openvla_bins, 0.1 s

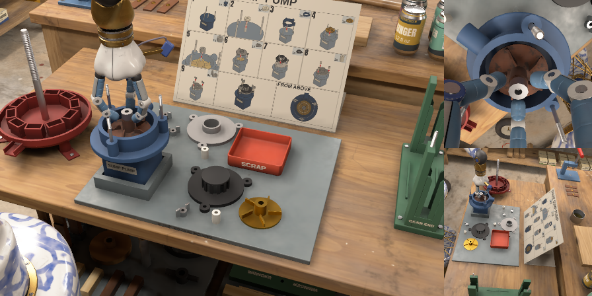R -183 -71 982, 0 78 63, -12 62 -77, 31, tips 0 -24 146, 21 12 147, -20 12 146. Base. Camera 1530, 1 -79 -62

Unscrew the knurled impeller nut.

128 128 128 128 128 128 33 128 133 128 124 126 128 132 126 128 128 128 128
